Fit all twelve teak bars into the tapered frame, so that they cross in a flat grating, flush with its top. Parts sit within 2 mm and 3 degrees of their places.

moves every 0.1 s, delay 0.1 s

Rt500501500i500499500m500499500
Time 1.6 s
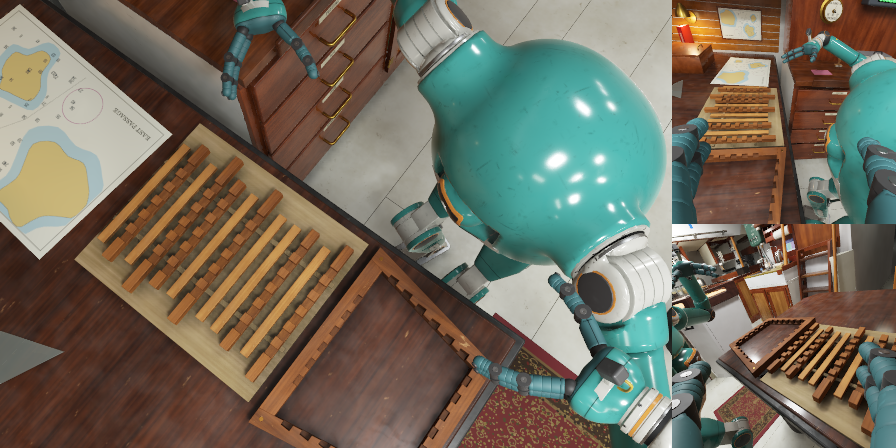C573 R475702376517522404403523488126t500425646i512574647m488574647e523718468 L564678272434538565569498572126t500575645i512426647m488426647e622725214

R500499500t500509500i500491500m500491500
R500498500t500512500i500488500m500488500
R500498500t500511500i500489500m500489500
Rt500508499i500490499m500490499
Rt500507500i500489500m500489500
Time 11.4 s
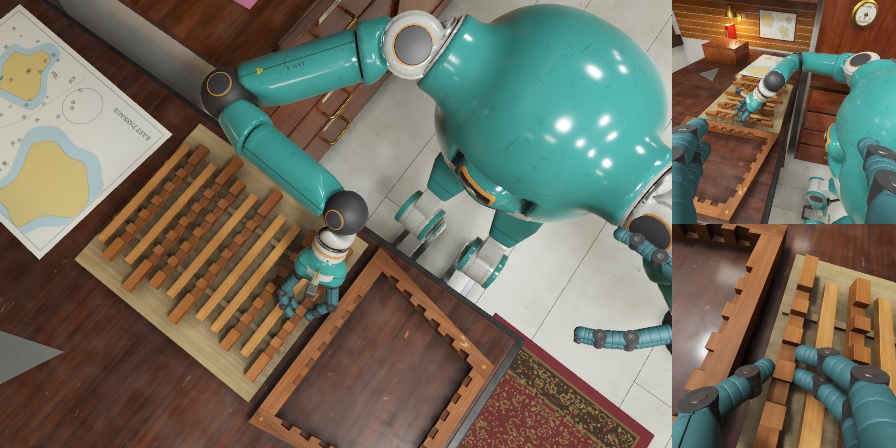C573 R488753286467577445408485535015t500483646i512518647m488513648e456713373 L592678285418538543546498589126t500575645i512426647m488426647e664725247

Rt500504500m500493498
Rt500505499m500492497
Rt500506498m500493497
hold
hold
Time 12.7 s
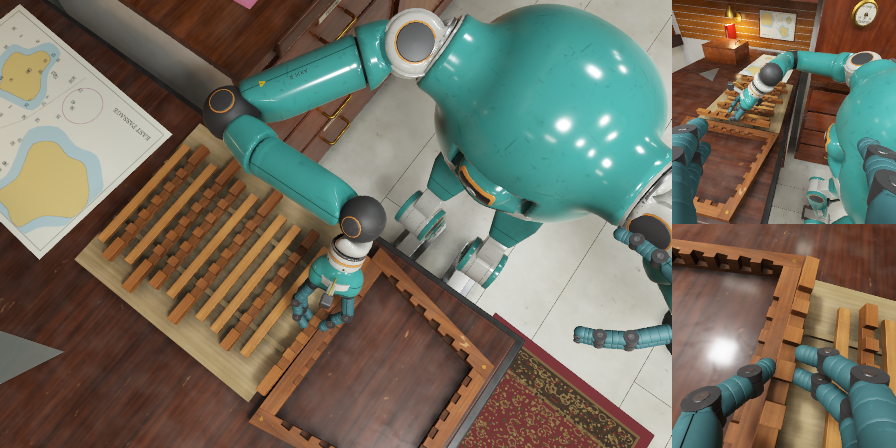C573 R499743277469577445407488536014t500484646i512518647m488513648e462711355 L592678285418538543546498589126t500575645i512426647m488426647e664725247

R535500469498500498500
R534501471498500497500
R530502474
R524503479499500499500
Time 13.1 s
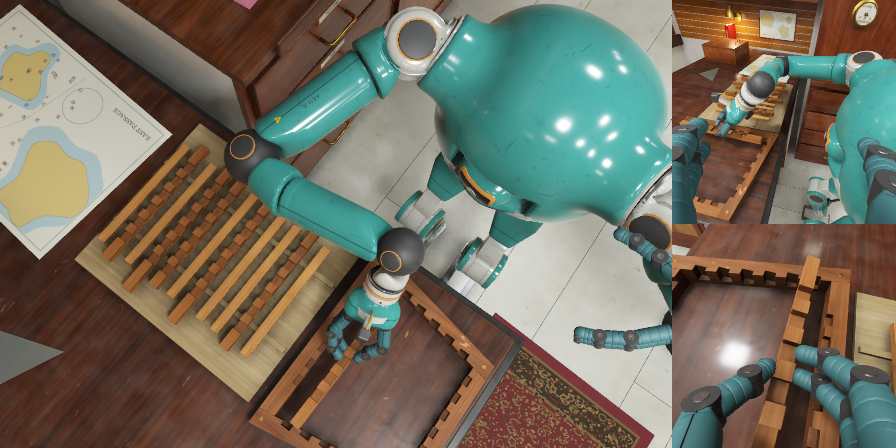C573 R514743264472577443407492536014t500484646i512518647m488513648e472714339 L592678285418538543546498589126t500575645i512426647m488426647e664725247

R517505485499500499500
R512506490
R506504495
hold
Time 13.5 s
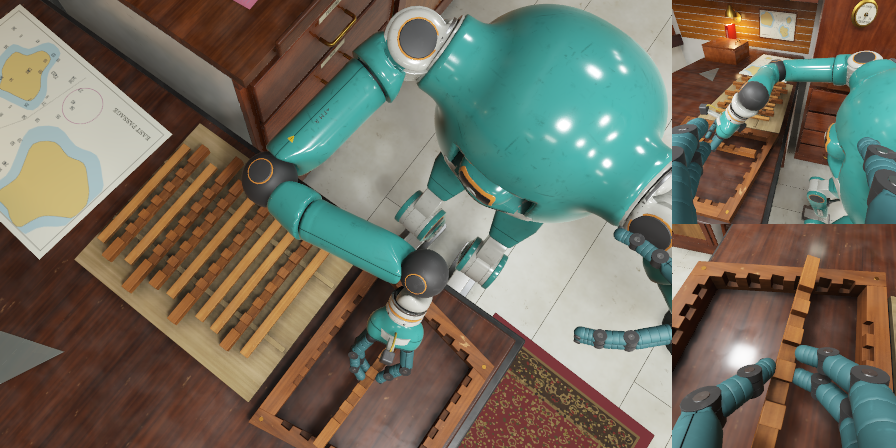C573 R522745258472577443407494536014t500484646i512518647m488513648e477715334 L592678285418538543546498589126t500575645i512426647m488426647e664725247

hold
R501505502499498500500
R503510503498497500500
R503509503
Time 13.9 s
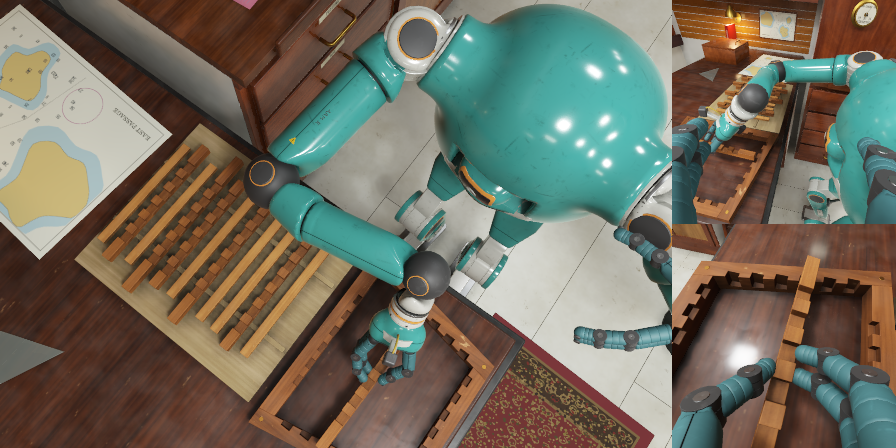C573 R522747259474576441406494534014t500484646i512518647m488513648e476716335 L592678285418538543546498589126t500575645i512426647m488426647e664725247

R501505501
R500503499
R499502499499500500500
R499501500
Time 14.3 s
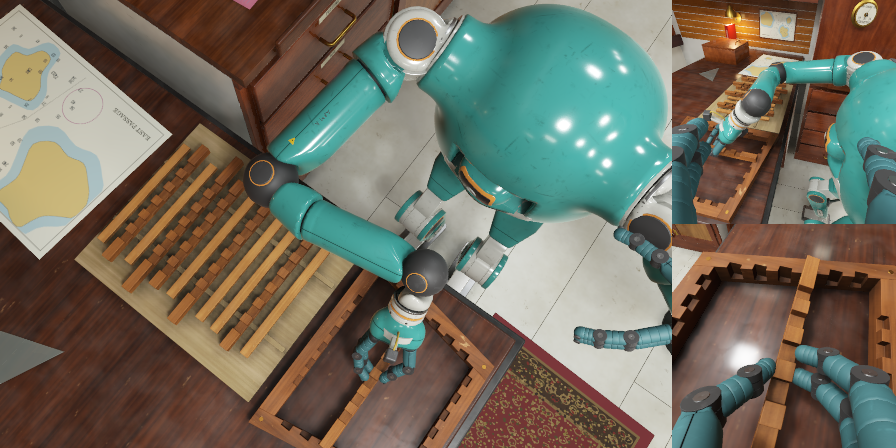C573 R522749259474576440406494534014t500484646i512518647m488513648e476717336 L592678285418538543546498589126t500575645i512426647m488426647e664725247

R500501501499500501500
R499501501
R499501502
hold
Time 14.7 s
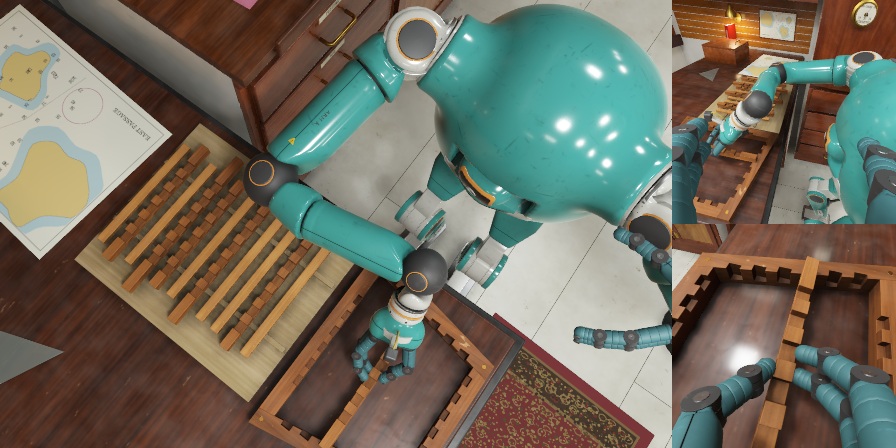C573 R522749259473575439406494534014t500485646i512518647m488513648e476718336 L592678285418538543546498589126t500575645i512426647m488426647e664725247

R499501501501500501500
R500502500503500503500
R501503499504500505500
R502506499504500506500t500500499m500497498
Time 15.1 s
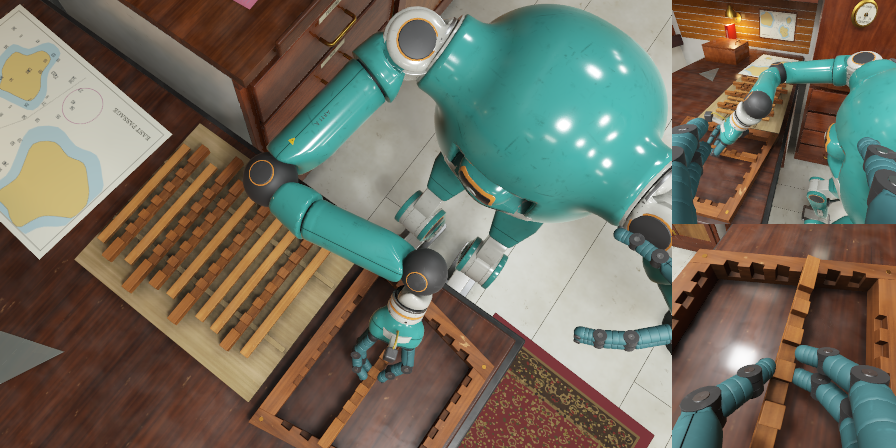C573 R522750259471576441406490534014t500484646i512518647m488513648e477717335 L592678285418538543546498589126t500575645i512426647m488426647e664725247

R502509499503500505500m500496498
R501508499t500500498m500495498
R500505500m500493497
Rt500503498m500492497
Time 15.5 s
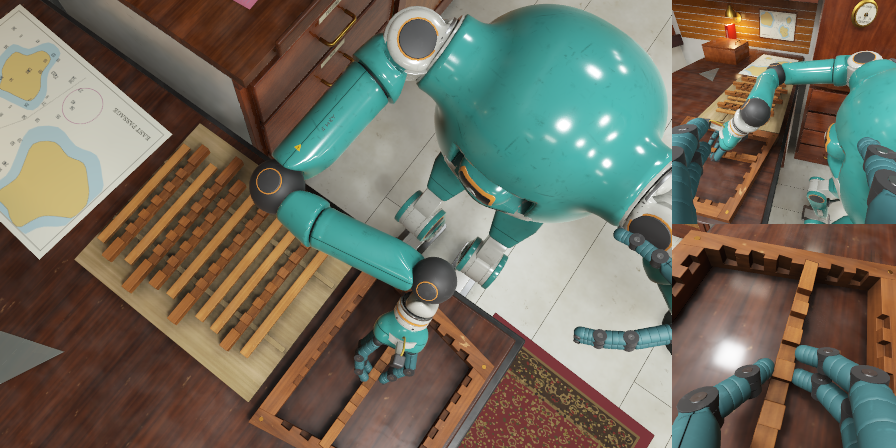C573 R522753259467576444407484533015t500482645i512518647m488513647e479717333 L592678285418538543546498589126t500575645i512426647m488426647e664725247

Rt500505499
R501501500501500500500
hold
Rt500502500m500499500
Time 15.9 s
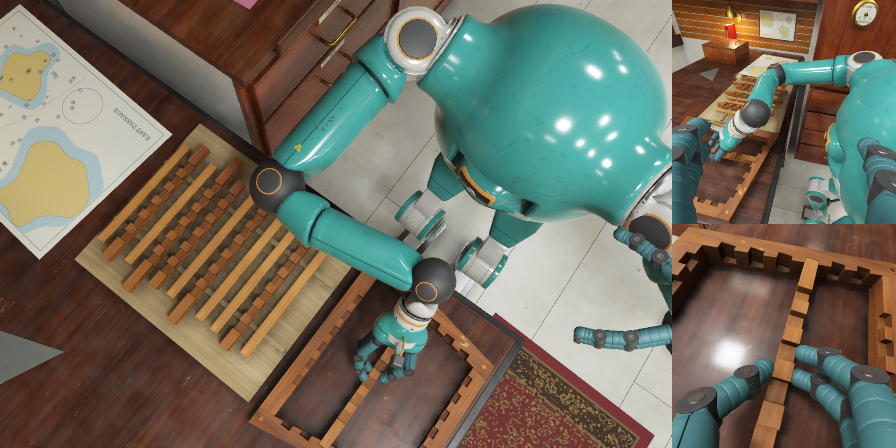C573 R522754259467576445407483533014t500483645i512518647m488512647e479717333 L592678285418538543546498589126t500575645i512426647m488426647e664725247

hold
Rt500501500m500499500
R500498500t500499500i500501500m500500499
R499491501t500498499i500502500m500501499e498491499
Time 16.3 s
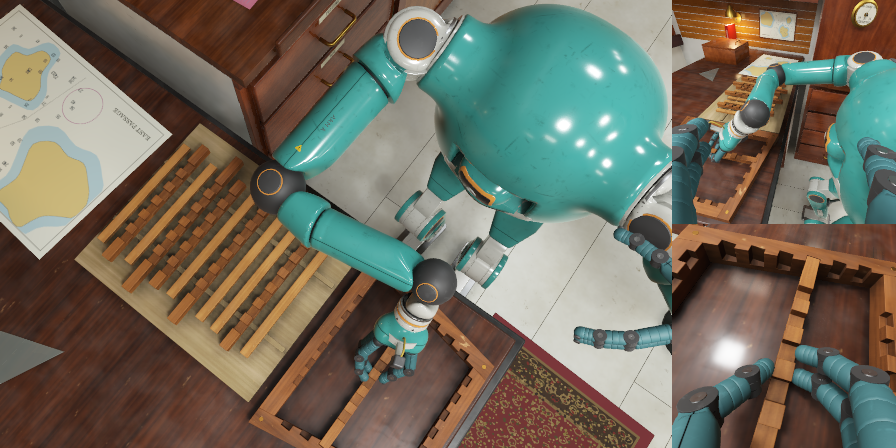C573 R522754259467576445407484533016t500483646i512518647m488514647e479717333 L592678285418538543546498589126t500575645i512426647m488426647e664725247

R496483502i500501500e494480500
R487479509t500499500m500502500e486474507
R478481518i500499500m500504500e479479518
R469486526500501499500
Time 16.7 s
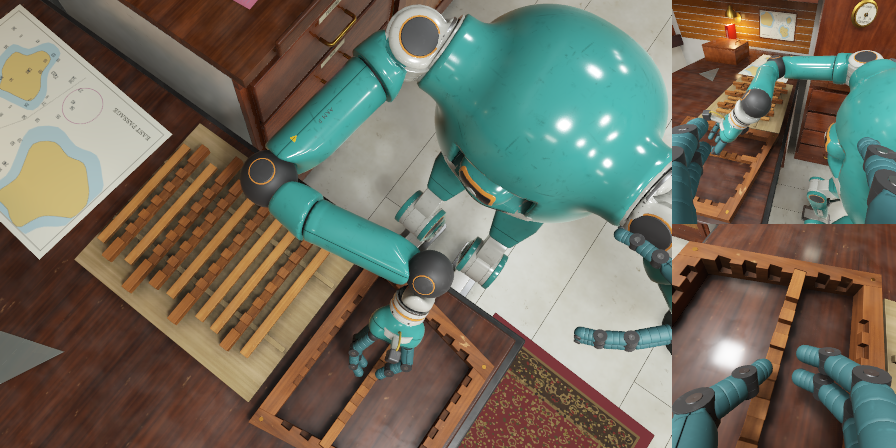C573 R517746263467576444407483533019t500481645i512519647m488515646e473709336 L592678285418538543546498589126t500575645i512426647m488426647e664726247

R464491529
R461496531
R461498532501500500500
R461499532
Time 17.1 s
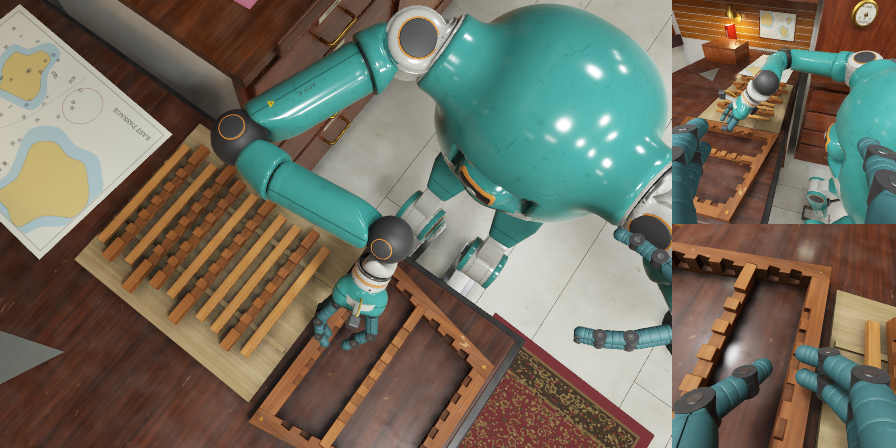C573 R498743278467576445407484534020t500481646i512518647m488518646e461706355 L592678285418538543546498589126t500575645i512426647m488426647e664725247

R461500532501501499500
R461502532e486495555
R463503531
R467504527
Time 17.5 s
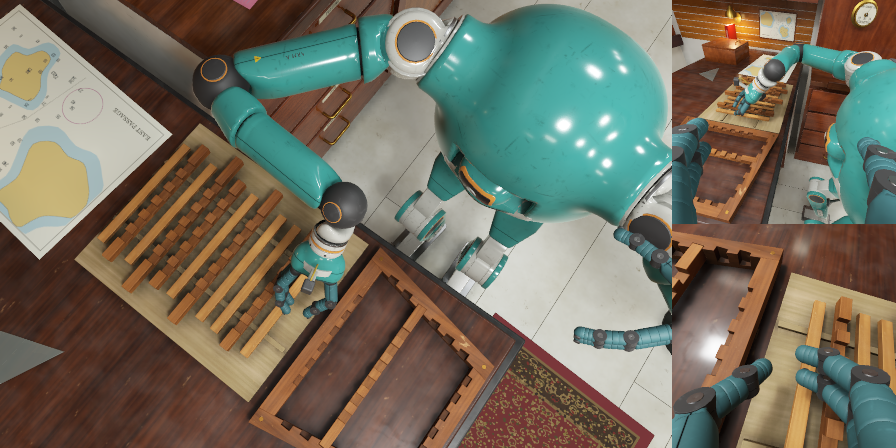C573 R484744289467577445407485534020t500481646i512518647m488518646e454703379 L592678285418538543546498589126t500575645i512426647m488426647e664726247

R472506522
R481508516
R488509510
R494506505
